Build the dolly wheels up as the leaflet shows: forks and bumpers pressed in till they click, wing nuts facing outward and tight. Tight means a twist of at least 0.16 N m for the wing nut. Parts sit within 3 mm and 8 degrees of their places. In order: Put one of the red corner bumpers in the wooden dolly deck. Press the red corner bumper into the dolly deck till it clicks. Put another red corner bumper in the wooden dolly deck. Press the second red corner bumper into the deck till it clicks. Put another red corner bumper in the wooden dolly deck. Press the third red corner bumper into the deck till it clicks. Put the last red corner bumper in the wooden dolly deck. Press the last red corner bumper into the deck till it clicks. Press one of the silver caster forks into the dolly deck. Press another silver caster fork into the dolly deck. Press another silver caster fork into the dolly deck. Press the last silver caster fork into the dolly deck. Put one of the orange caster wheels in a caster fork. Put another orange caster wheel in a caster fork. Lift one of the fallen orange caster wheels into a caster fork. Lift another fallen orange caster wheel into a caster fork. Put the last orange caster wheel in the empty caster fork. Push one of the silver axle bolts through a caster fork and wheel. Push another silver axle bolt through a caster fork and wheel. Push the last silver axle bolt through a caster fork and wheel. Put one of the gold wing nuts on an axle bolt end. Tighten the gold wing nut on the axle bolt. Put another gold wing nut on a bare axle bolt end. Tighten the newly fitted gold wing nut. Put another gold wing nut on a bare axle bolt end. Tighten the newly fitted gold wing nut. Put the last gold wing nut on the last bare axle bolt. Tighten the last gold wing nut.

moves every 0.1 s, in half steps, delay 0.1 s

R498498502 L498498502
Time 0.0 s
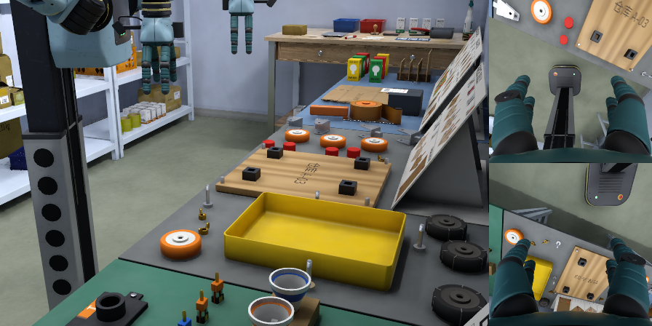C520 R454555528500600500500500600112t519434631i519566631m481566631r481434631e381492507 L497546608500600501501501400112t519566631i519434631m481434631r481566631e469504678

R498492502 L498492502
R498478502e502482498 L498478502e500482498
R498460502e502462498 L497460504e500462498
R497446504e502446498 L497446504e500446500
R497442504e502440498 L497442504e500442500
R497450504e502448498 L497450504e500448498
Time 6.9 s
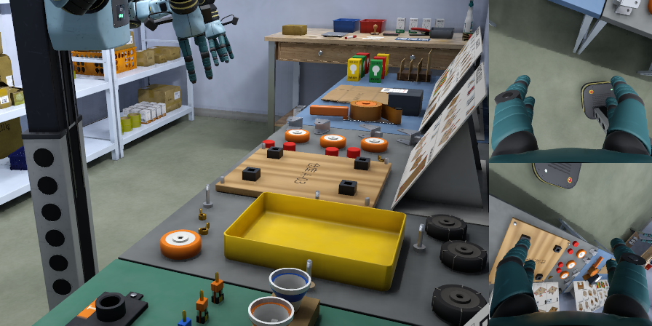C520 R473546559510583554473450582112t519434631i519566631m481566631r481434631e397494499 L480572720530595492489495401112t519566631i519434631m481434631r481566631e392535747

R638450660611512458500
R650454644611530464500
R659474627603548477500
R663510612590564493500e600656562
R658556603573572513500e590658584
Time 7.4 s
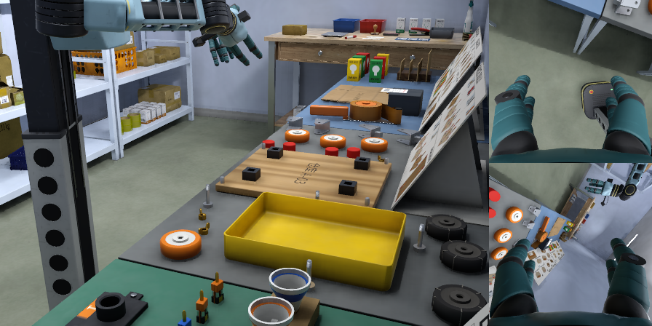C520 R500537591530523593458416534112t519434631i519566631m481566631r481434631e418519500 L480572720530595492489495401112t519566631i519434631m481434631r481566631e392535747

R641610608554576532500e581658607
R609662626530570553500
R567700646499560563500e555644646
R535690633458542552500e547606634
R514644593423522529500e545560602
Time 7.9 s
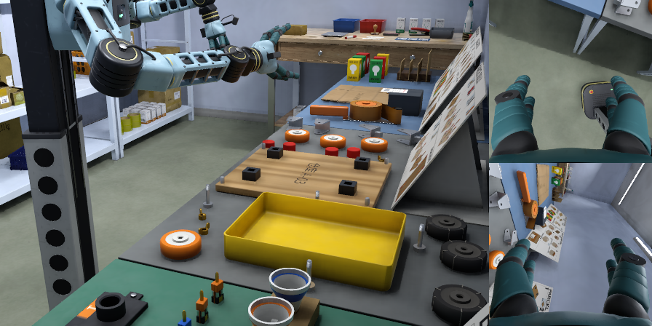C520 R528556612567502574487402515112t519434631i519566631m481566631r481434631e435548519 L480572720530595492489495401112t519566631i519434631m481434631r481566631e392535746

R503592545396498507500e545514561
R497550508386476491500e546488533
R492526487387460487500e546472517
R483512479393448488500e545466511
R475506480401440489500e541466508
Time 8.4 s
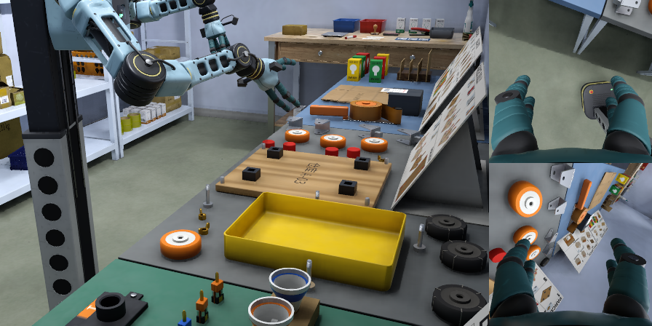C520 R530577622567550555489433573112t519434631i519566631m481566631r481434631e444552533 L480572720530595492489495401112t519566631i519434631m481434631r481566631e392535746

R466502481410434493500e537466508
R460498482420432496500e533468507
R458494482432434498500e531470507
R458492482441436499500e527472506
R460492482451442501500e523476506
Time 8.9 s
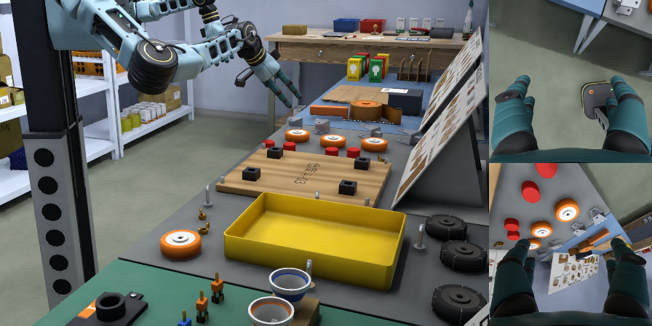C520 R524578619550574545455478586112t519434631i519566631m481566631r481434631e449547534 L480572720530595492489495401112t519566631i519434631m481434631r481566631e392535746

R466492485461450502500e519480505
R472492488469460501500e515484506
R479492491479472503500e511488506
R487494494488482502500
hold
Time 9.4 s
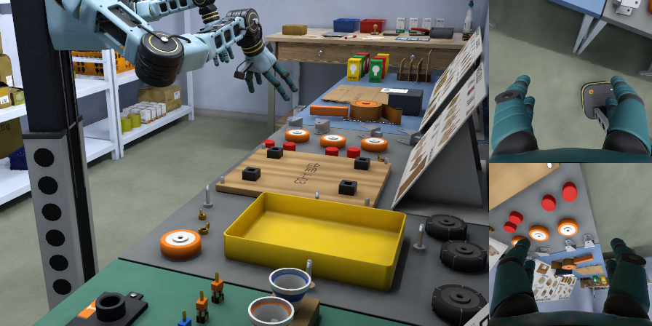C520 R517577616536586538429499570112t519434631i519566631m481566631r481434631e453544534 L480572720530595492489495401112t519566631i519434631m481434631r481566631e392535746

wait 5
R496498497
hold
R497498495
hold
hold
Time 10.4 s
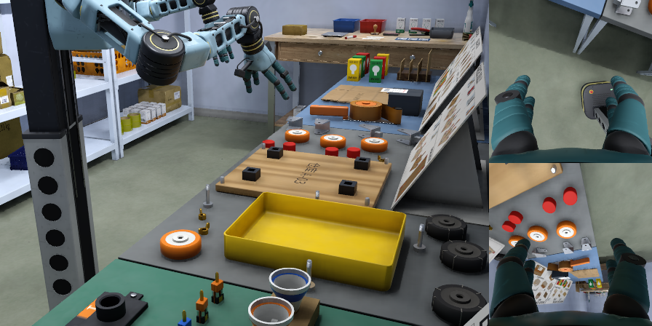C520 R516577616533587537426500567112t519434631i519566631m481566631r481434631e453543534 L480572720530595492489495401112t519566631i519434631m481434631r481566631e392535746

hold
R498528498t500504500i500495500m500495500r500505500
R496558497t500512500i500488500m500488500r500512500
R496594497t500512500i500488500m500488500
R496612499500500498500t500511500i500489500m500489500r500511500
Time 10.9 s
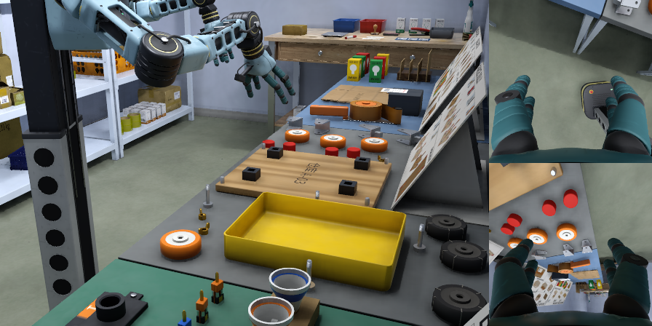C520 R516582615533587537426500567102t519441631i519559632m481559632r481441632e452544534 L480572720530595492489495401112t519566631i519434631m481434631r481566631e392535746

R496606497t500511500i500489500m500489500r500511500
R496586497t500511500i500489500m500489500r500511500
R496554497t500511500i500489500m500489500r500511500
Rt500511500i500489500m500489500r500511500
Rt500511500i500489500m500489500r500511500
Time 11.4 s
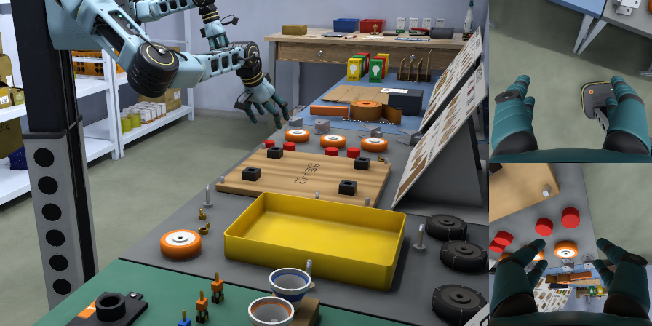C520 R516599615534587537426500567070t519458631i519544631m481544631r481456631e449550536 L480572720530595492489495401112t519566631i519434631m481434631r481566631e392535746

Rt500504500i500490500m500490500r500510500
Rt500505500i500495500m500495500r500505500
Rt500501500i500500499m500500499r500501500
Rt500509498i500489498m500489498r500511498
Rt500501500i500498500m500498500r500502500
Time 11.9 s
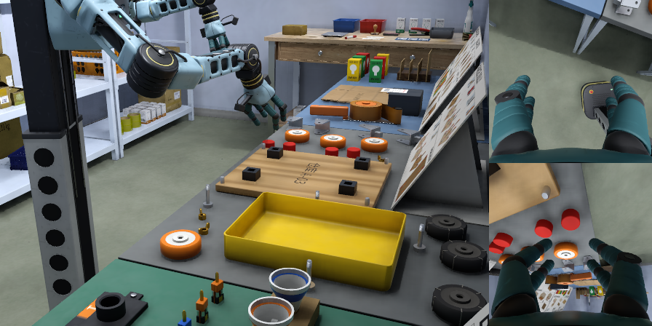C520 R516600615534587537426500567052t519466631i519535631m481535631r481465632e448550536 L480572720530595492489495401112t519566631i519434631m481434631r481566631e392535746

Rt500510498i500485497m500485497r500515497
Rt500498500i500502500m500502500r500497500
Rt500498500r500497500
Ri500507501m500507501
Ri500504501m500504501
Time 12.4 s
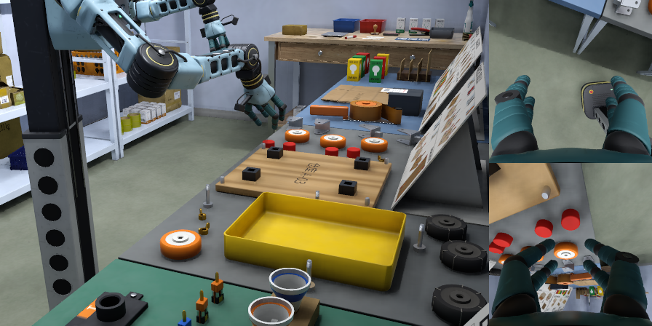C520 R516600615534587537426500567044t519470631i519529630m481529630r481470631e448550536 L480572720530595492489495401112t519566631i519434631m481434631r481566631e392535746

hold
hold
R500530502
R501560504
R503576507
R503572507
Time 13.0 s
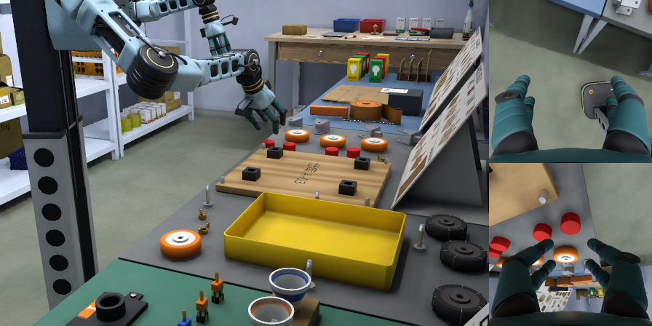C520 R516605616534587537426500567048t519468631i519532631m481532631r481468631e448551537 L480572720530595492489495401112t519566631i519434631m481434631r481566631e392535746

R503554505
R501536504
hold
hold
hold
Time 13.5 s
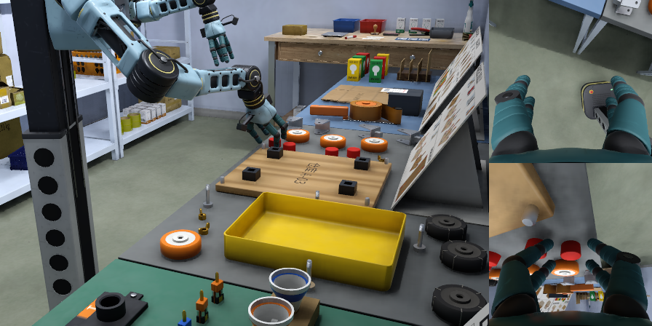C520 R517614617534587537426500567048t519468631i519532631m481532631r481468631e447554541 L480572720530595492489495401112t519566631i519434631m481434631r481566631e392535746

R498500498
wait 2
R495472495
R491444491
R488418488
R488416486
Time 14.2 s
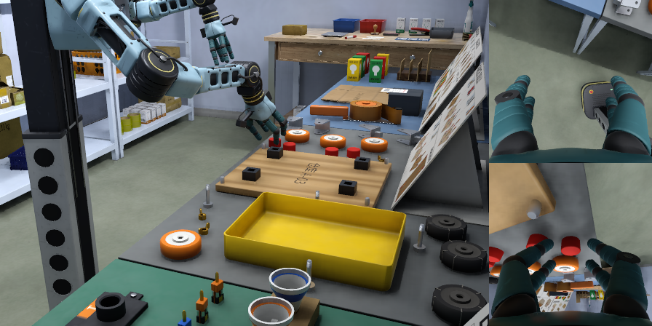C520 R516608616534586537426500567048t519468631i519532631m481532631r481468631e447553538 L480572720530595492489495401112t519566631i519434631m481434631r481566631e392535746

R490436488
hold
R497484495
hold
hold
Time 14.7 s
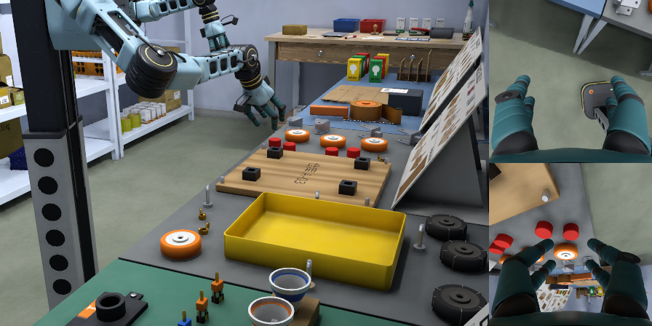C520 R515600615534586537426500567048t519468631i519532631m481532631r481468631e448550535 L480572720530595492489495401112t519566631i519434631m481434631r481566631e392535746

hold
hold
R508498511502524500500
R518500525502544502500
R525508534502556502500
R527520534500554500500
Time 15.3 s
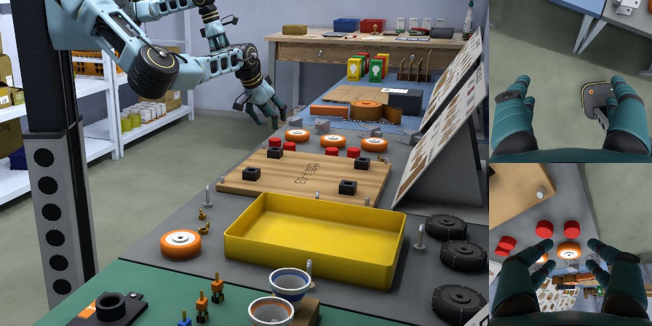C520 R517600617538587533435499576048t519468631i519532631m481532631r481468631e449551538 L480572720530595492489495401112t519566631i519434631m481434631r481566631e392535746

R522538526500540500500
R518552517500526498500
R513560510
R509560505
R508548503
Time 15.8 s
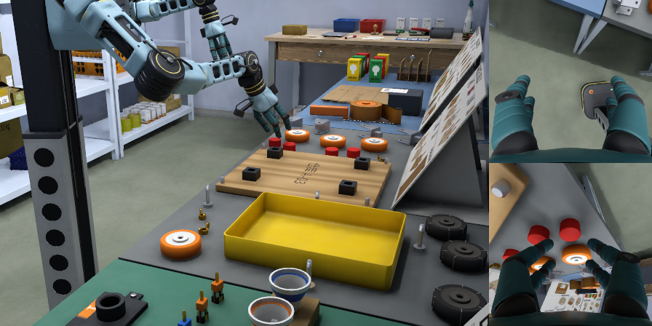C520 R522609621544587523454499589048t519468631i519532631m481532631r481468631e450556549 L480572720530595492489495401112t519566631i519434631m481434631r481566631e392535746

R504534503
hold
hold
R498502498
hold
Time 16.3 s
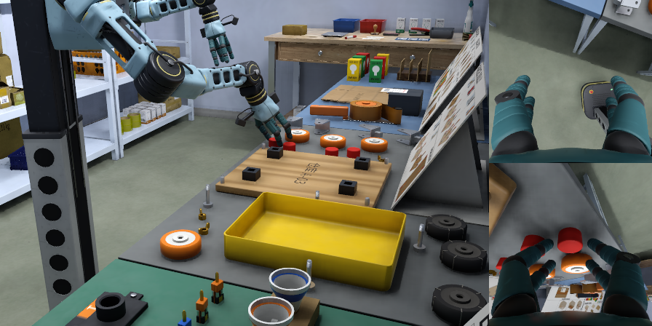C520 R523614622544587523454500589048t519468631i519532631m481532631r481468631e449557551 L480572720530595492489495401112t519566631i519434631m481434631r481566631e392535746

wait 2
Rt500506500i500494500m500494500r500506500
Rt500501500i500498500m500498500r500502500
Rt500506499i500490498m500490498r500510498
Rt500505500i500495500m500495500r500505500
Rt500504500i500495500m500495500
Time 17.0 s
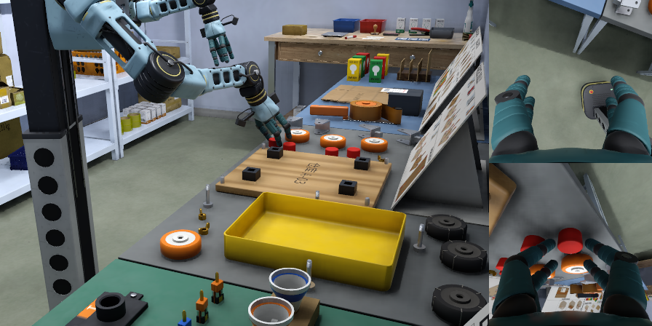C520 R523614622544586524454500589038t519472630i519527631m481527631r481473630e449557551 L480572720530595492489495401112t519566631i519434631m481434631r481566631e392535746

Rt500503501i500496501m500496501r500503501
Rt500499500i500501500m500496500r500503500
Rt500504499i500494499m500494499r500506499
Rt500509497i500487496m500488496r500512496
Rt500507498i500489497m500493497r500508497
Rt500507499i500489497m500494498r500506498
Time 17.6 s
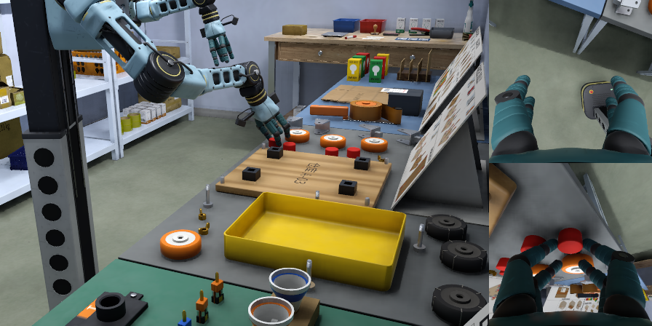C520 R523614622544587523454500589031t519476630i519523631m481518630r481481630e449557551 L480572720530595492489495401112t519566631i519434631m481434631r481566631e392535746

R498490500t500507499i500489497m500497499r500503500
R498480500i500488497
R498462498m500498500r500502500
R498450498t500508498i500487496
R498458498m500498499r500502499
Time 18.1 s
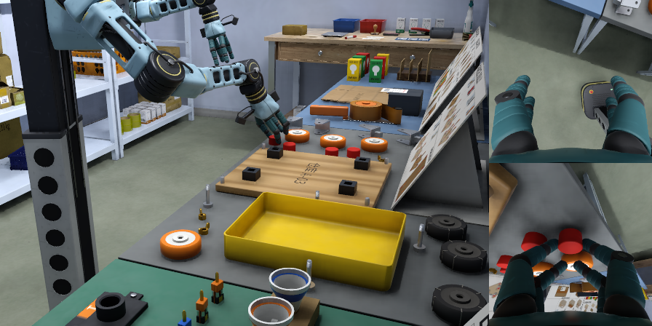C520 R523612622544586524454499589029t519477631i519522631m481512628r481488628e450556550 L480572720530595492489495401112t519566631i519434631m481434631r481566631e392535746

R498472498
hold
Ri500487496m500499500
R498498498
Rt500509498i500486496m500498500r500502500
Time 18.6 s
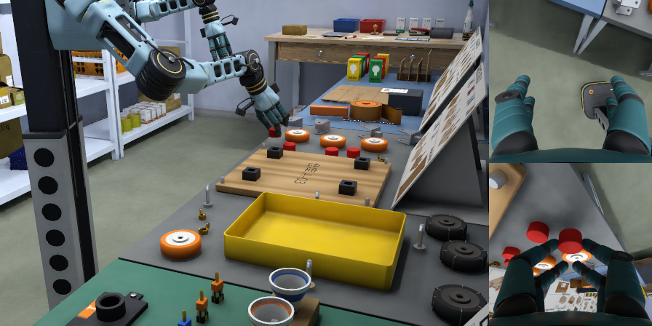C520 R523606622544586524454500589029t519477631i519522631m481510627r481490627e451555549 L480572720530595492489495401112t519566631i519434631m481434631r481566631e392535746

hold
Ri500485495r500502499e488518514
Ri500486496e472536526
Rt500508498i500487496m500501500r500499500e460550540
Rt500507498i500488497m500503501r500497501e452552549
Rm500502501e456546550
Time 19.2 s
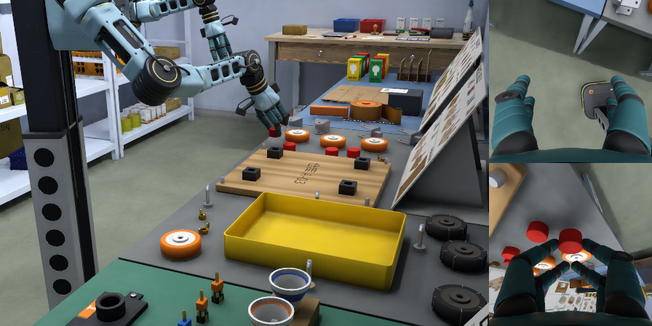C520 R523606622544587524453499589029t519477631i519522631m481509627r481491627e447559552 L480572720530595492489495401112t519566631i519434631m481434631r481566631e392535746

Rt500508497i500487496m500501500r500499500
Rt500509497i500485495m500498499r500502499
hold
Rt500511497i500481494m500495498r500505498
Ri500480493m500495498r500505498
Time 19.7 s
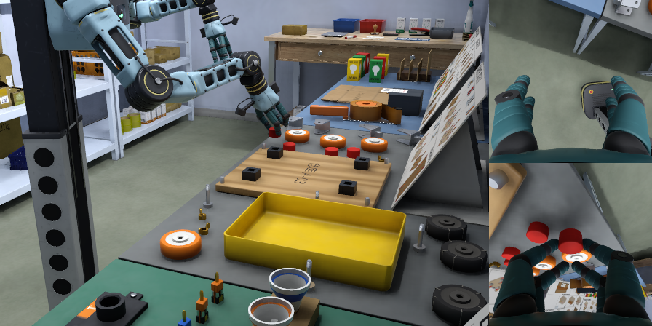C520 R523606622544587524454499589028t519478630i519522631m481509627r481491627e442565558 L480572720530595492489495401112t519566631i519434631m481434631r481566631e392535747

hold
Ri500482494m500498499r500502500
R494484487500502500500t500510497i500484494m500499500r500500501
R486456470500506500500t500509498i500485495m500501501r500499501
R476422446500510500500t500508498i500486496m500502501r500498501
R467396426500512502500i500487496m500503501r500498500
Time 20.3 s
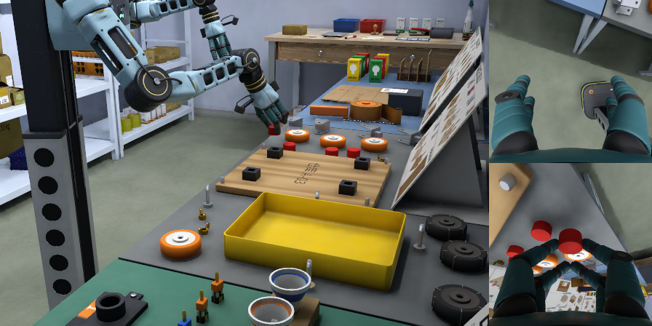C520 R522603620545587523455500589028t519478630i519522631m481507627r481492627e441565557 L480572720530595492489495401112t519566631i519434631m481434631r481566631e392535746

R460388405500514502500t500507499i500488497m500503501r500497501e481494438
R452398388500514502500i500489497m500503501r500497501
R445418370498516502500t500508498i500487496m500501500r500499500
R439440357498516502500
R436458349498516502500t500507498i500488497m500501500r500499500
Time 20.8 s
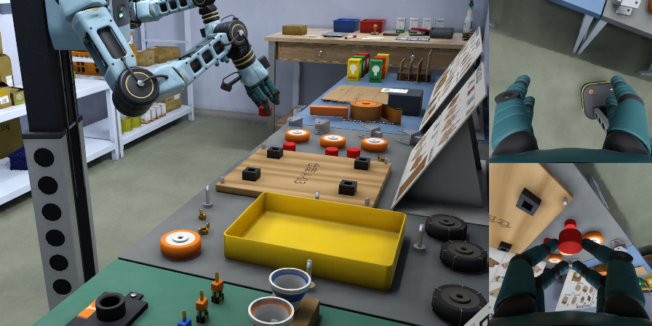C520 R514584600546587519464499593029t519477631i519522631m481510628r481489628e437564544 L480572720530595492489495401112t519566631i519434631m481434631r481566631e392535746

R434476345498516500500i500489497
R432488344498516500500i500488496e396472397
R432498344498516500500e385464402
R432508344500516502500t500508498i500487496m500499500r500501500e376454413
R432516344500516502500i500486496m500498500e370446424
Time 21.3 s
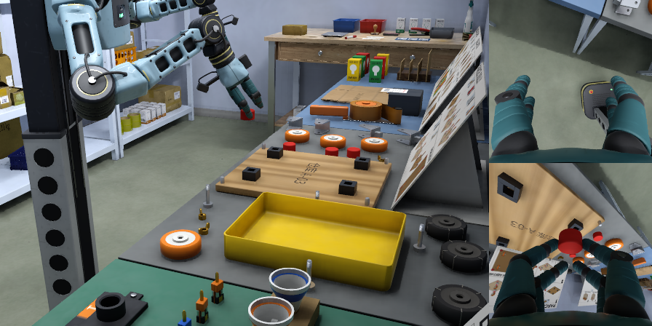C520 R502580571548586514474499597029t519477631i519522631m481511628r481489628e419560523 L480572720530595492489495401112t519566631i519434631m481434631r481566631e392535746

R434532348498516502500t500509497i500486495m500497499r500502499e365448445
R435548353498516500500m500498499e367460472
R443558370496516499500t500508498i500487496m500500499r500501500
R453556394m500501500r500499500
R467544426496510499500t500508498i500486496m500500501r500501500
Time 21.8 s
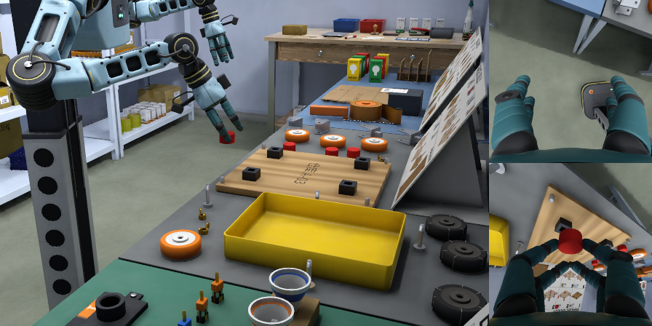C520 R490588543549587509484499599028t519478631i519522631m481509627r481490627e393552514 L480572720530595492489495401112t519566631i519434631m481434631r481566631e392535747

R480528457t500509497i500485495m500499500r500502499
hold
hold
Rr500500501
hold
Rt500509498i500484495m500499500r500501500
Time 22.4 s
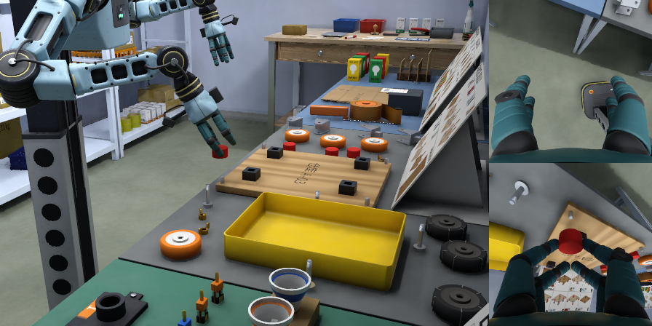C520 R487593536550587506487500599028t519478630i519522631m481508627r481491627e386550514 L480572720530595492489495401112t519566631i519434631m481434631r481566631e392535747

hold
Ri500485496r500500499
Rt500508498i500486496m500501500r500499500
Rt500507498i500488496m500503501r500497501
Rt500506498i500489496m500504501r500496501
Ri500489497
Rt500508498i500487496m500501500r500499500
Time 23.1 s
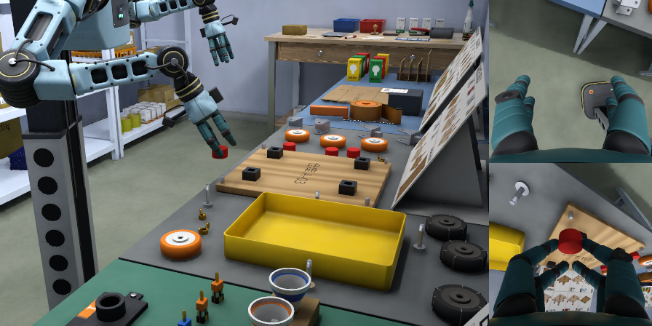C520 R487593536550587506487500599029t519477631i519522631m481510627r481489627e386550514 L480572720530595492489495401112t519566631i519434631m481434631r481566631e392535747

Rt500511497i500483494m500495498r500505498
R498498502t500514496i500479492m500491496r500509496
Ri500478492m500491496r500509496
Rt500515496r500507498
Rt500513496i500480493m500497499r500503499
Rt500511497i500483494m500499500r500500501
R500500500t500508498i500486496m500502502r500497502
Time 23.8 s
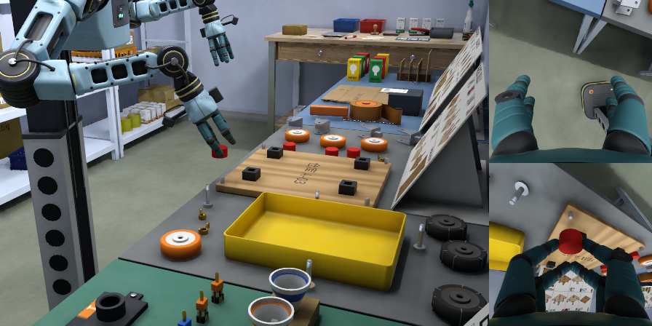C520 R487592536550587506487500599027t519478631i519522631m481507626r481493627e386550514 L480572720530595492489495401112t519566631i519434631m481434631r481566631e392535747

Rt500506499i500489497m500504502r500495502
R500506500t500504499i500492498m500507502r500493502
R500532500499500504500t500504499i500493498m500508502r500492502
R500560500499500508500t500503499i500495499m500507502r500493502
R500572500499500508500t500506499i500491498m500502501r500498501
R500568500499500506500t500509498i500486496m500495499r500506499
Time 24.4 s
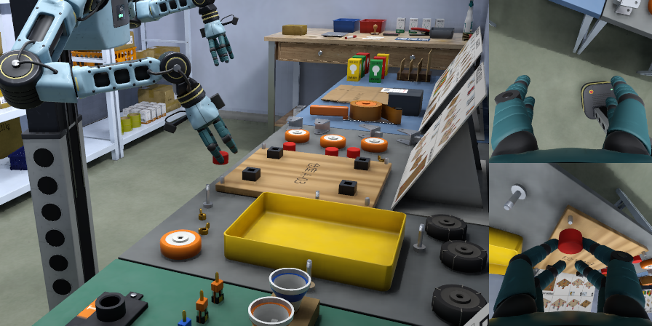C520 R487598536547588506487500599030t519477631i519523631m481515629r481484629e387551515 L480572720530595492489495401112t519566631i519434631m481434631r481566631e392535747

R500556500499500504500t500514496i500479493m500487495r500513495
R498546500i500478492m500487495r500513495
R498530500t500511497i500482494m500495498r500505498
Rt500507498i500487496m500503501r500497501
R498510500t500505499i500491498m500506503r500494503
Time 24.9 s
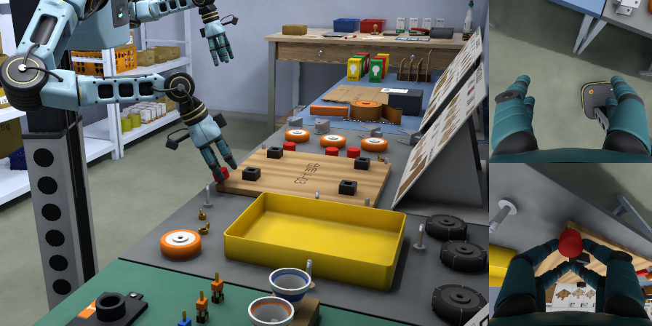C520 R488607536546589506487500599027t519479631i519522631m481507626r481493627e388553516 L480572720530595492489495401112t519566631i519434631m481434631r481566631e392535747

Rt500504500i500493499m500508503r500492503
Rt500503500i500494499m500508503r500492503
Ri500495499m500506502r500494502
R500502500502500502500t500503499i500497499m500505501r500495501
R502488500500500510500t500502499
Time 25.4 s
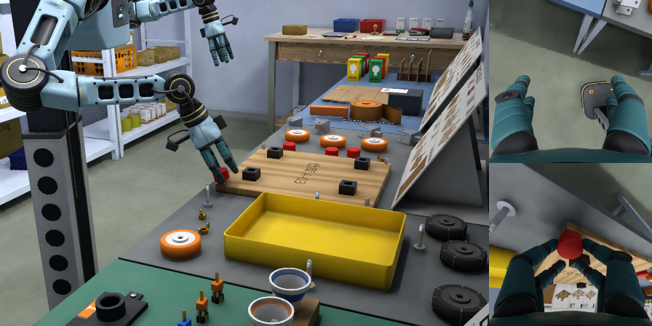C520 R487608536545589506487500599029t518477631i519522631m481516630r481484630e388553516 L480572720530595492489495401112t519566631i519434631m481434631r481566631e392535747

R504470501499500518500m500503500r500497500
R506456501498500526500t500505499i500493498m500498499r500502499
R506446501498500530500t500509498i500488497m500492498r500508498e565490482
R504444501497500532500t500512496i500482494m500487495r500513495
R504446501497500532500t500513496i500479493m500486495r500514495
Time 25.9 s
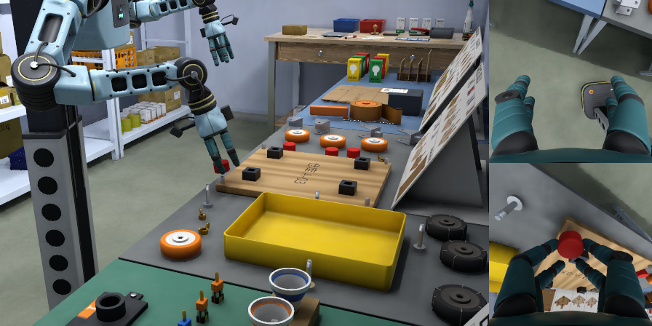C520 R488602537533594505487499599028t518478631i519522631m481514629r481485629e395552513 L480572720530595492489495401112t519566631i519434631m481434631r481566631e392535747

R502460498i500480493m500491496r500509496
Rt500509498i500485496m500500501r500500501
R498488498499500506500t500506499i500490498m500506503r500494503
Rt500503499i500493498m500509503r500491503
Rt500504499i500493498
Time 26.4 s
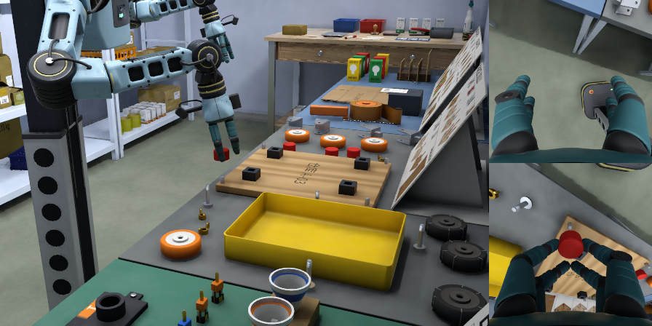C520 R489596536521598504487499599028t518478631i519522631m481510628r481489629e404550511 L480572720530595492489495401112t519566631i519434631m481434631r481566631e392535747

Rt500503499i500493498
Ri500494498m500504501r500496501
Rt500505499i500493498m500500501r500499500
Ri500492498
Rm500499500r500501500
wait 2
R498530500502500502500
R498558500501500504500
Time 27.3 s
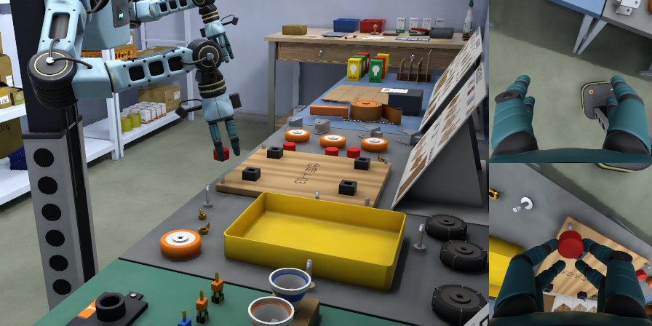C520 R489596536521598504487499599029t518478631i519522631m481515630r481485630e405550511 L480572720530595492489495401112t519566631i519434631m481434631r481566631e392535747

R498572500501500506500
R498566500
R498552500
R496542501
R496528501
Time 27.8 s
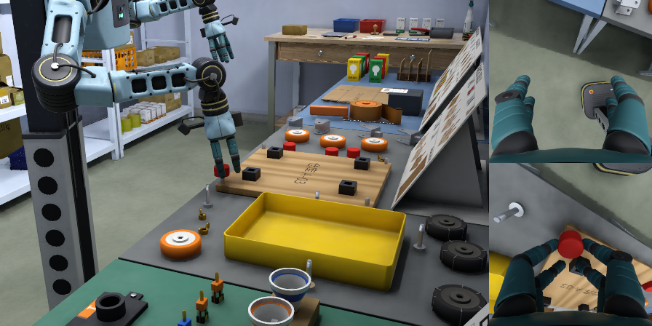C520 R489607536518598504487498599029t518478631i519522631m481515630r481485630e405553514 L480572720530595492489495401112t519566631i519434631m481434631r481566631e392535747

hold
hold
hold
Rt500504499i499494499
Rt500501500i500498500
Rt500499500i500501500m500501500r500499500
